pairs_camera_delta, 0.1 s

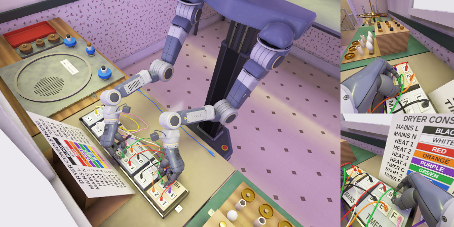R -202 167 933, 42 76 49, -52 64 -56, 7, tips 15 32 124, 15 64 126, 7 44 64, -10 42 57, -22 41 52. L -28 260 873, -47 80 38, -69 -60 40, 8, tips 15 -30 124, 15 -63 126, 6 -43 70, -10 -40 65, -22 -39 58. Base. Camera 920, 7 -62 -78

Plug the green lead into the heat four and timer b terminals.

R: position x=+2 y=-4 z=-7 grip=+2 thumb thumb_x=+0 thumb_y=-2 thumb_z=+0 index index_x=+0 index_y=+0 index_z=+0 middle middle_x=-1 middle_y=-1 middle_z=+7 ring ring_x=+0 ring_y=-2 ring_z=+6 little little_x=+1 little_y=-2 little_z=+3 | L: position x=+0 y=-4 z=-7 rotation rx=+0.0 ry=+0.0 rz=+0.1 grip=+1 thumb thumb_x=+0 thumb_y=+0 thumb_z=+0 index index_x=-1 index_y=-2 index_z=+0 middle middle_x=+0 middle_y=+0 middle_z=+2 ring ring_x=+0 ring_y=+0 ring_z=+1 little little_x=+0 little_y=+0 little_z=+1 | base forward=+0 left=+0 turn_left=+0.0
